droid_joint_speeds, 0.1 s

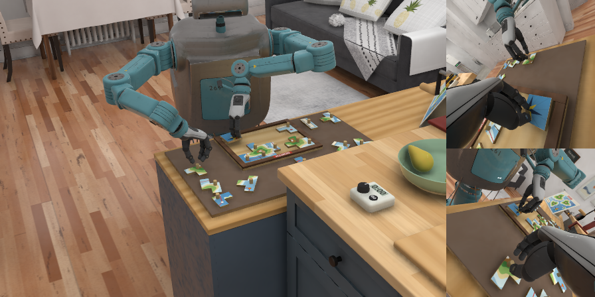R joints 104 39 -90 72 125 -81 -80, 572 -185 58, 0 0 -100, -34 94 0, 17, tips 15 30 124, 24 63 125, 6 63 125. L joints 113 16 -99 129 53 -84 98, 430 -18 56, 0 0 -100, -94 34 0, 4, tips 15 -35 124, 25 -55 125, 6 -53 126. Torso joints 153. Base. Camera 2191 -370 968, -87 15 -48, 20 98 -6

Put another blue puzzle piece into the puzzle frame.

[0.00, 0.00, 0.00, 0.01, 0.00, 0.00, 0.00, 0.81, 0.000, 0.000, 0.000, 0.000, 0.000, 0.000, 0.000, 0.000, 0.000, -0.02, 0.12, -0.02, 0.02, -0.07, 0.19, -0.19, 1.00, 0.000, 0.000, 0.000, 0.000, 0.000, 0.000, 0.000, 0.000, 0.000, 0.000, 0.000, 0.000, 0.00]
